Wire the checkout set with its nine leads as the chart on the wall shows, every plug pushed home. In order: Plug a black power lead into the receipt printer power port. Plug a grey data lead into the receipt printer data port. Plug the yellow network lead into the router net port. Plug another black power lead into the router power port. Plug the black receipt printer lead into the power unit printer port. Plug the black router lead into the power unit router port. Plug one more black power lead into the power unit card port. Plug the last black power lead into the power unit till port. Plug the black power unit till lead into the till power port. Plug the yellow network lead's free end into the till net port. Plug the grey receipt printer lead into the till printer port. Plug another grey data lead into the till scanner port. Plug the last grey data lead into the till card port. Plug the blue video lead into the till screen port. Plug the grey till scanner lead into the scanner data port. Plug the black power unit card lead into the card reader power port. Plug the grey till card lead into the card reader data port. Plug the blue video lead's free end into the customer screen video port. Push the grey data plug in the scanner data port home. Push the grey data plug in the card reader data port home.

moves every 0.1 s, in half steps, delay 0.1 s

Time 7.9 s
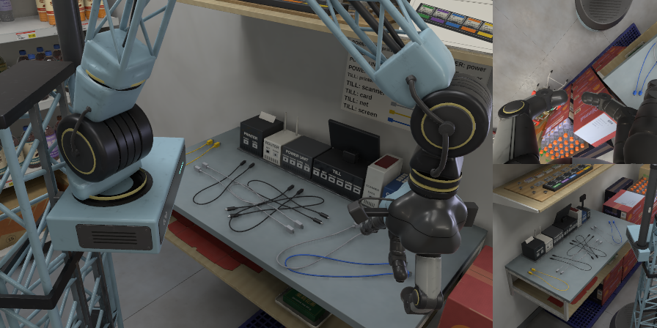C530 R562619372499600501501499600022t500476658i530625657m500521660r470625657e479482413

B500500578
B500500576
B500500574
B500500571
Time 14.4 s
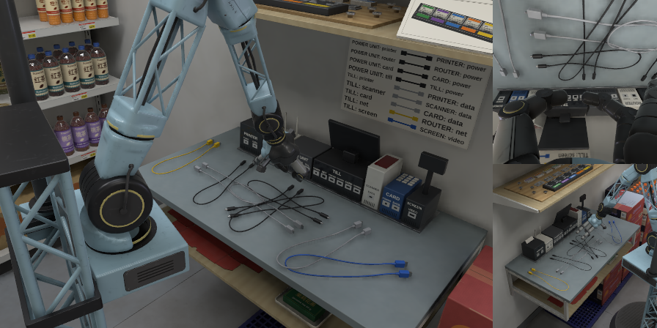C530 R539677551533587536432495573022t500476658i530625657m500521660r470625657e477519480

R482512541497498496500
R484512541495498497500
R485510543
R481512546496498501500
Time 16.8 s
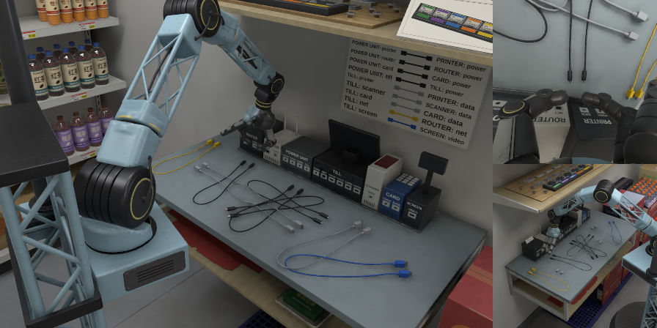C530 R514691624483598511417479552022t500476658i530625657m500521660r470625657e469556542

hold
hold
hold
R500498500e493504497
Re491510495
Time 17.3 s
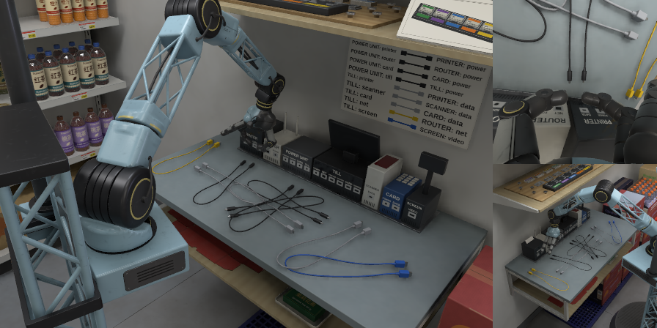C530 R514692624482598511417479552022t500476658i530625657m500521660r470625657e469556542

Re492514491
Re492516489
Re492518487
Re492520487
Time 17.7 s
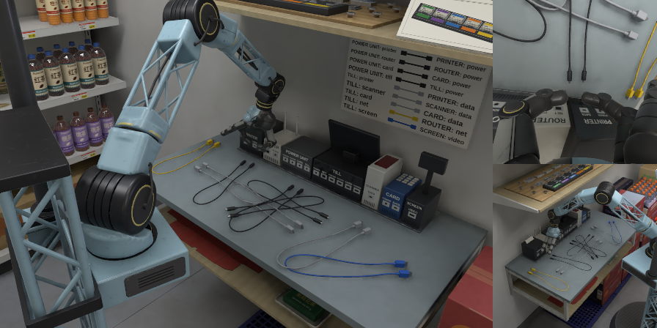C530 R514692624482598511417479552022t500476658i530625657m500521660r470625657e468559541

Re492522487
Re492524487
Re492522487
Re494520489
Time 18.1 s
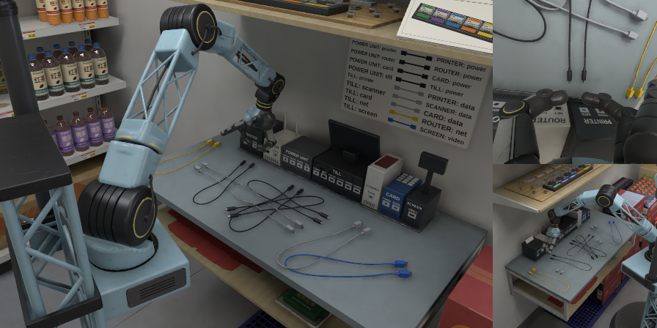C530 R514691624482598511417479552022t500476658i530625657m500521660r470625657e466564538

R502500500e497518492
Re497514494
hold
hold
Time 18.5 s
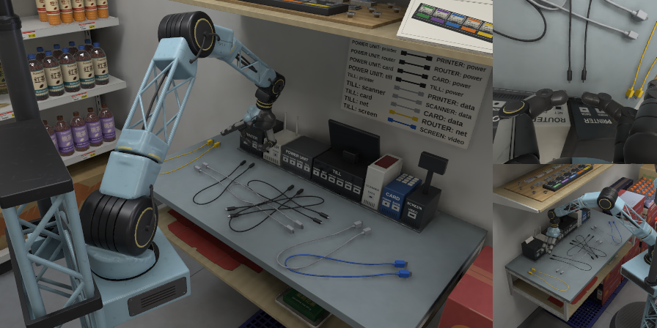C530 R514691624482598511417479552022t500476658i530625657m500521660r470625657e465567536

hold
hold
hold
R500514498
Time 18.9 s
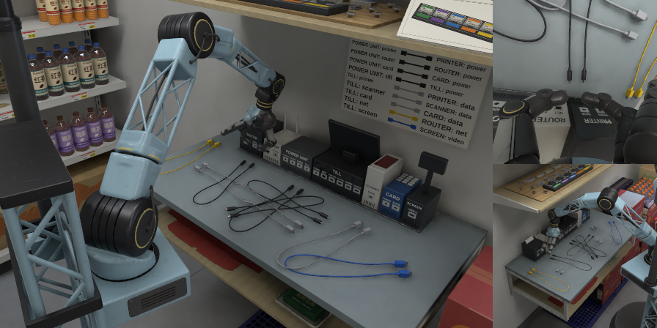C530 R514691624482598511417479552022t500476658i530625657m500521660r470625657e465568536

R502528498
R504540497500498500500
R504544497
R502538498
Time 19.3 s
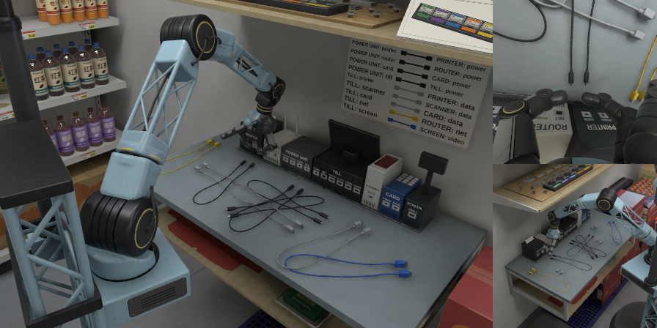C530 R515698623482598511417479551022t500476658i530625657m500521660r470625657e467571538

R500528500
R500512500
hold
hold
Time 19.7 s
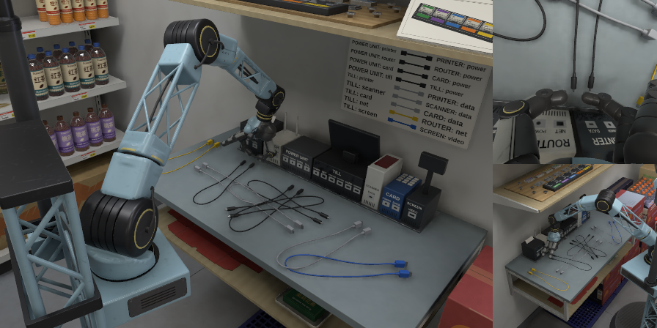C530 R515703623482598511417479551022t500476658i530625657m500521660r470625657e468572539

R492506491
R485514482
R475520474
R473526470e483490495
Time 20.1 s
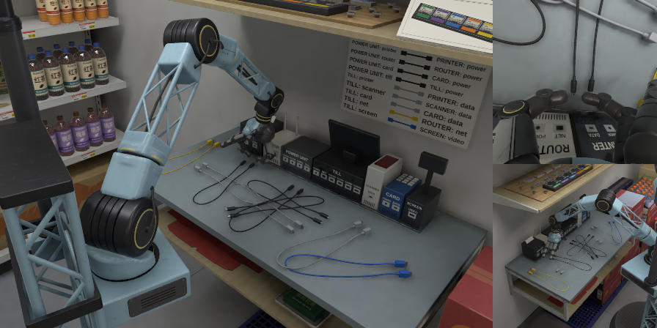C530 R513704622482598511417479551022t500476658i530625657m500521660r470625657e467571539

R478536479
R489540492500500498500
R503530504
R506514511
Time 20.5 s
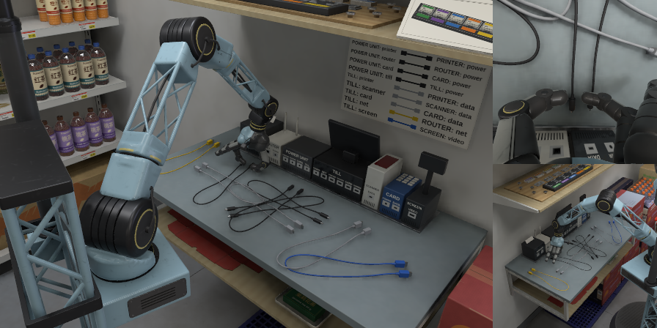C530 R509711618483598511417480551022t500476658i530625657m500521660r470625657e466571539

R504510512
R503510506
hold
Rt500498502
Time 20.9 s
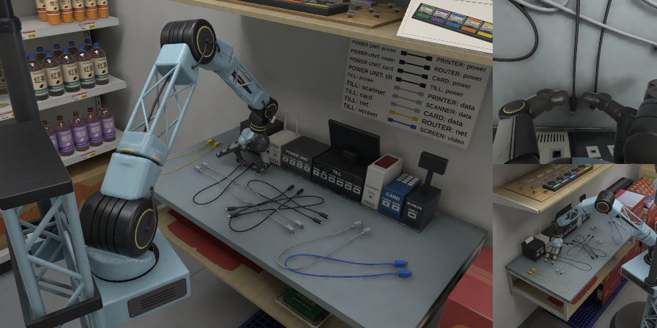C530 R510712619484598510417481552020t500478656i530625657m500521660r470625657e465573540

Rt500500502m500498500
R500506502t500504501m500495500
hold
R498504502t500504501m500495500
Rt500503501m500495500
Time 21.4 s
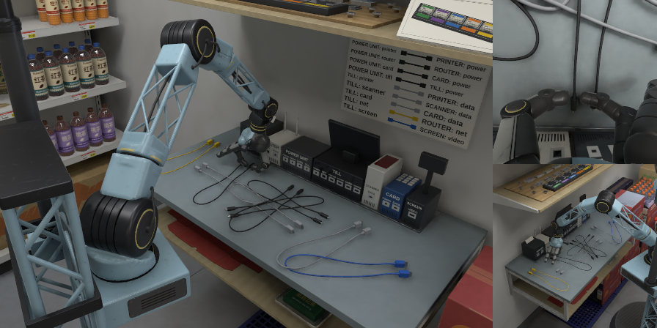C530 R510712619484598510417481552014t500480657i530625657m500518660r470625657e466573540

Rt500503501m500495500
Rt500503501m500495500
Rt500503500m500495500
Rt500504500m500495500
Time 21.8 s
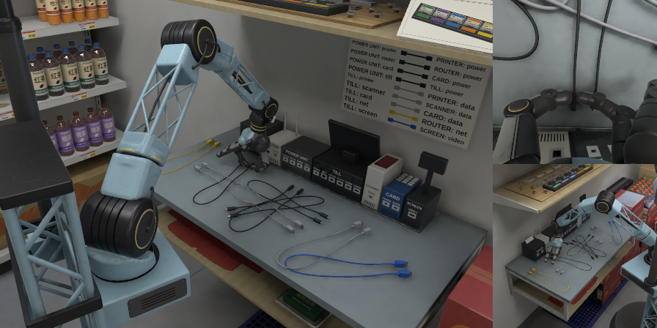C530 R510712619484598511416481552006t500483658i530625657m500512660r470625657e466573540

Rt500501499i500499501m500496497r500499501
Rt500506496i500496504m500488492r500496504
Rt500511493i500493506m500480486r500493506
Rt500513492i500491507m500479485r500491507
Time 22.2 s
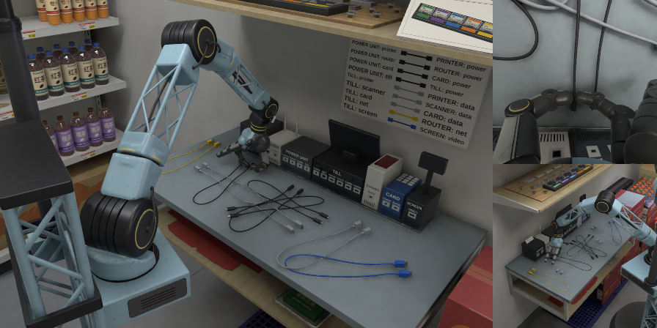C530 R510713619483598511417480551000t500485656i530623659m500508658r470623659e466573540

R500500500t500513493i500491507m500480487r500491507
R500496500i500494505r500494505
R500486500t500512494i500497502m500482489r500497502
R500476498t500509496i500497502m500486492r500497502
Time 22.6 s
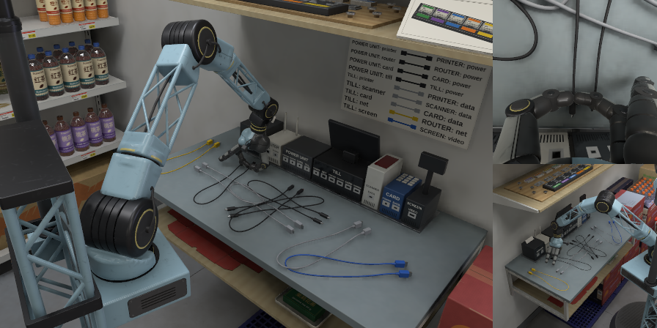C530 R510712619483598511417480551000t500486657i530610669m500508659r470610669e466572540

R502468498t500506498i500497502m500490495r500497502
R502468500t500506497i500497502r500497502
R502470500i500499500r500499500
R498476500m500489494
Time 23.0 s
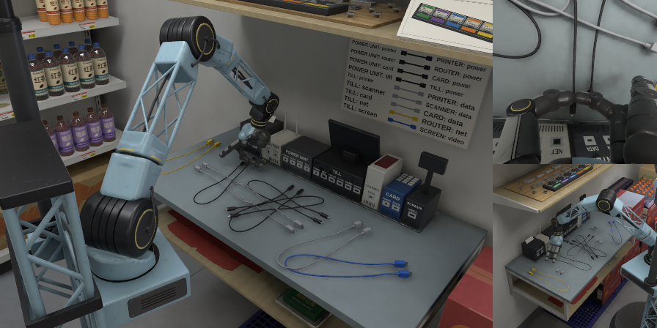C530 R510707619483598511417480551000t500487657i530607671m500508660r470607671e465570538

R498486500i500499500r500499500
Ri500495502r500495502
Rt500507497i500494503r500494503
Ri500494503r500494503
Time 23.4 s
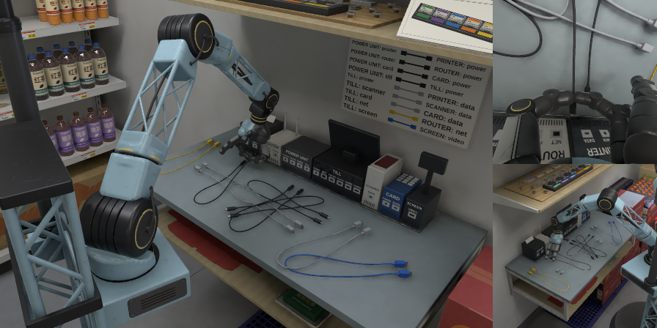C530 R510703619483598511417480551000t500487658i530604672m500508660r470604672e465568537

R502498500i500494503r500494503
R509496492500506500500
R517494481500512500500
R531502467500522502500e504490489
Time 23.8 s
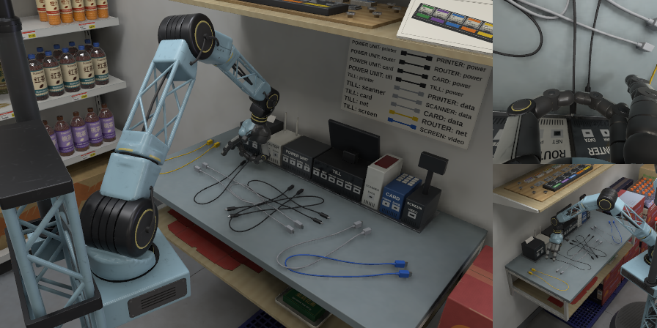C530 R510703619483598511417480553000t500487658i530597675m500508660r470597675e465568536

R543512453500530502500e508492489
R550518445500536500500t500508495i500498500m500487492r500498500
R553514441500538500500t500509495m500485491
R553506441500538500500t500511494m500483489
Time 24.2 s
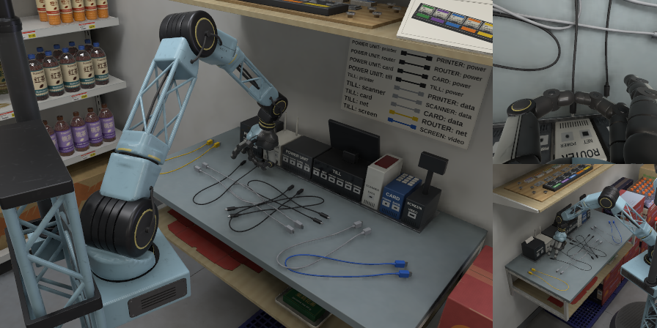C530 R519705610485598514430479569000t500487658i530595676m500508660r470595676e467566534

R552502445500538500500t500512492m500481487
R545504452500536500500t500513491m500479485e504490489
R536510460500532500500t500515490m500476483e503496495
R524518476500520500500e506504501
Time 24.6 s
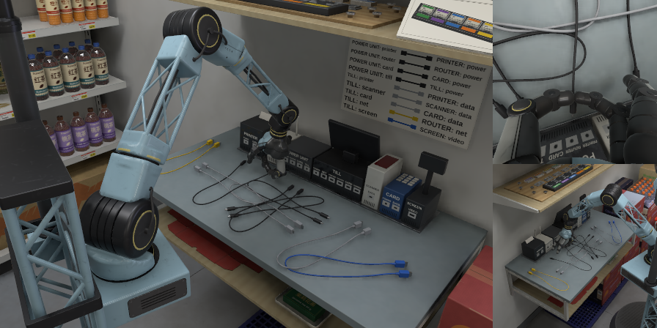C530 R530706598490598518452479585000t500487658i530594676m500508661r470594676e469563530

R510522488500508500500
R504516497500502498500t500513491i500500501m500478485r500500501
Rt500510494i500498501m500483489r500498501
Rt500507496i500497502m500488493r500497502
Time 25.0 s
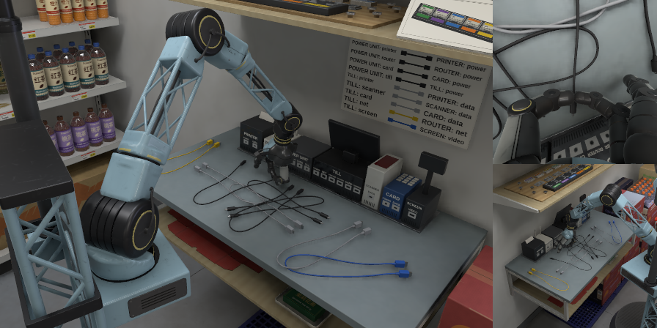C530 R533710595491598519461479590000t500487658i530594676m500508661r470594676e471565530

Ri500498501r500498501
Ri500501500r500501500
Rt500503497i500509496m500494495r500509496
R500500500t500495499i500520490m500505498r500520490
Rt500490500i500529481m500513499r500529481
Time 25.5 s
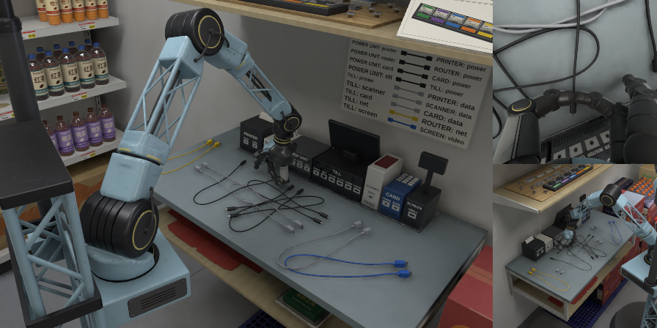C530 R533710595492598519461479590000t500487658i530597675m500508660r470597675e471565530

Rt500489500m500514500
Ri500512490r500512490
Rt500496500i500509492m500504501r500509492
hold
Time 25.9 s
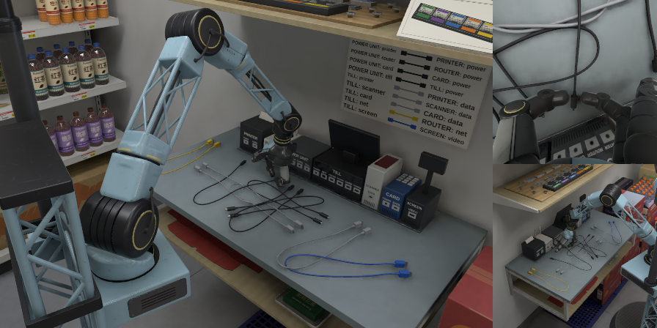C530 R533710595492598519461479590020t500477658i530619662m500521660r470619662e471565530

Ri500505496r500505496
Ri500503497r500503497
R500496500i500501499r500501499
R500490500
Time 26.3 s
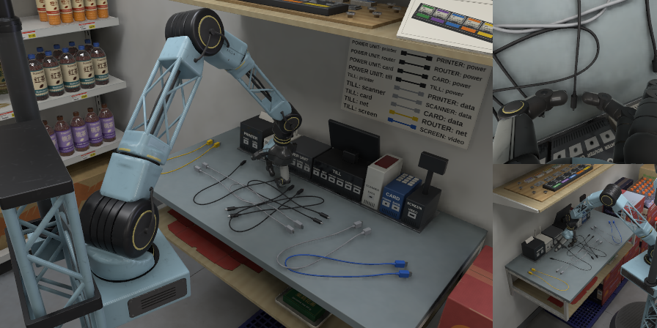C530 R533710595492598519461479590023t500476658i530624657m500522660r470624657e471565530

R500484500
R500478500
R498470502
R488460512500494500500
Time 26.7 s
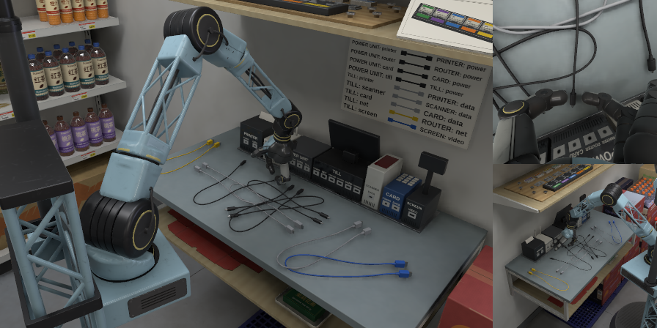C530 R533706595492598519461479590023t500476658i530625657m500522660r470625657e469562529

R476458526500484500500
R459478549500476500500e482504511
R446500567498468500500e482518529
R439504577498464500500e485524533
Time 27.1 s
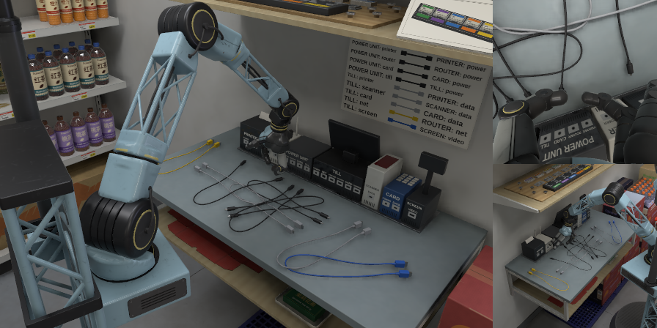C530 R528700601490598519452479585023t500476658i530625657m500522660r470625657e466561528

R441498574500462500500e488522528
R442496570500460500500e490524528
R444498570500460500500e493526530
R450498565500464502500e494526527
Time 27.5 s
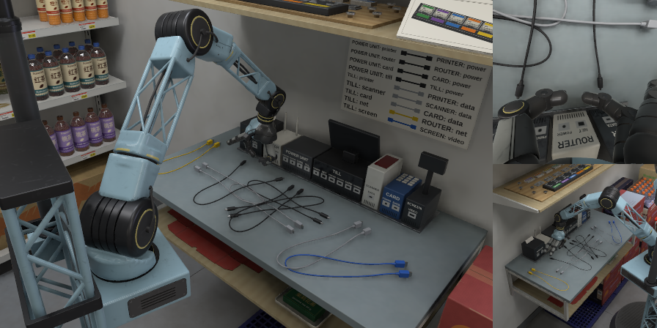C530 R514700618485598513427480565023t500476658i530625657m500522660r470625657e463568537

R458498553500470502500
R473510535502482502500
R486522516502492502500
R497518505
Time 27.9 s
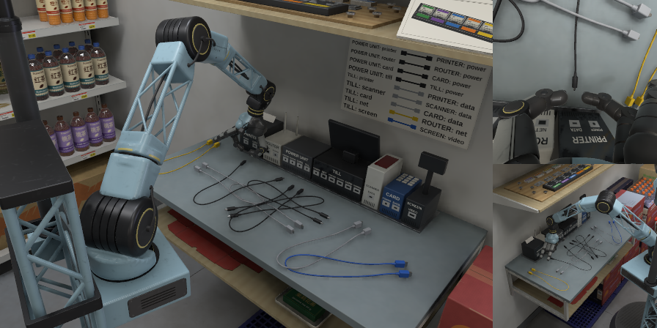C530 R506701628482598510416480551023t500476658i530625657m500522660r470625657e463572541

hold
R502500498500500500500
hold
R500500498
R492504491
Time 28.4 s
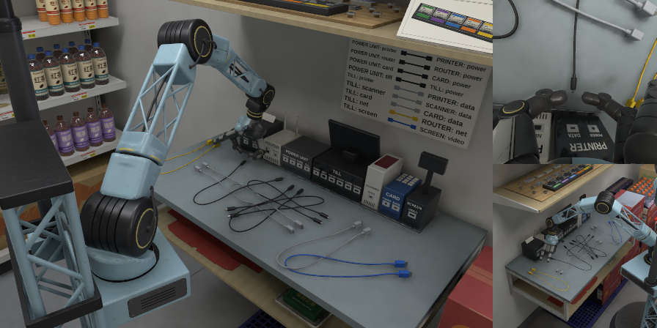C530 R506703628482598510416479550023t500476658i530625657m500522660r470625657e463573541

R485510482
R477518473
R475526470500502500500
R480534477
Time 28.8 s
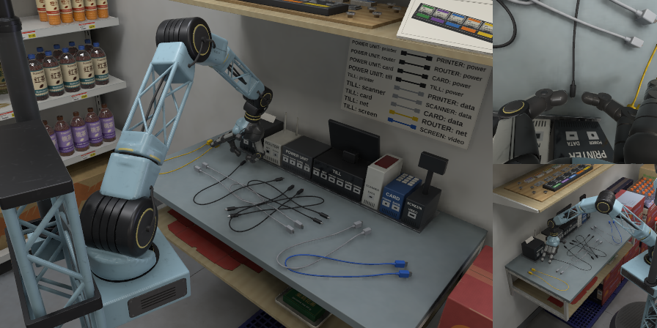C530 R503705625482598510416479550023t500476658i530625657m500522660r470625657e462571540

R491536491500502500500
R501528506500504500500e498516514
R506516511
R504510510
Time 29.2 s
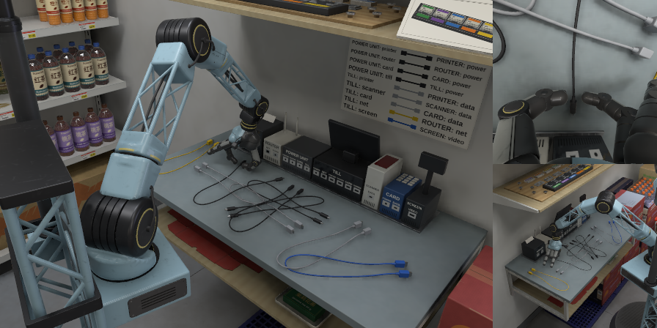C530 R501712623482598511417479552022t500476657i530625657m500522660r470625657e462572541

Rt500500501
hold
Rt500499502
Rt500501502m500498500
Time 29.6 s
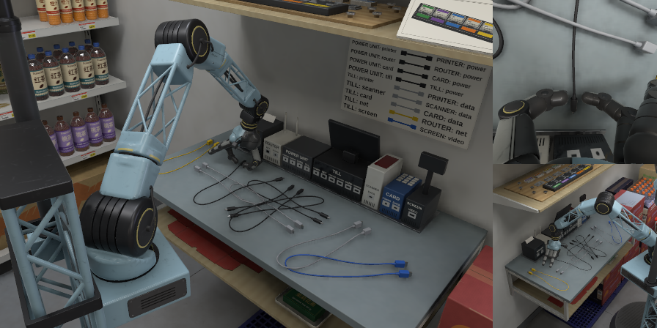C530 R501712624483598511417480552021t500477657i530625657m500522660r470625657e461573542

Rt500504501m500495500
Rt500504501m500495500
Rt500504501m500495500
Rt500503501m500495500
Rt500503501m500495500
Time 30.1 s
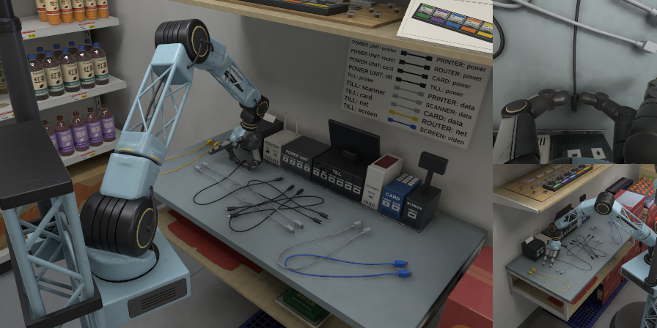C530 R502712624483598511417480552013t500480657i530625657m500517660r470625657e461573542

Rt500504501m500495500
Rt500504500m500495499
Rt500504500m500495499
Rt500501500m500499500
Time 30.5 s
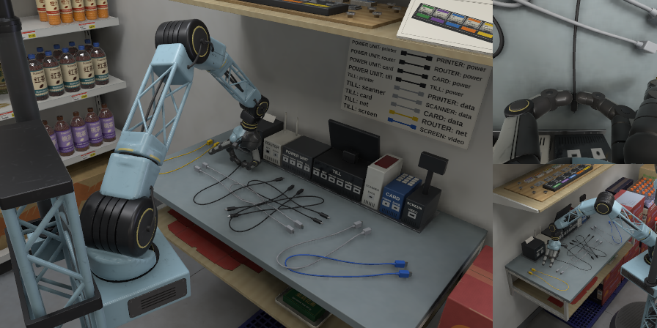C530 R502712624483598511417480552004t500484658i530625657m500511660r470625657e462573542

Rt500504498i500498502m500492496r500498502
Rt500509495i500494505m500484490r500494505
Rt500513492i500493506m500478485r500493506
R498500500i500493506m500481487r500493506
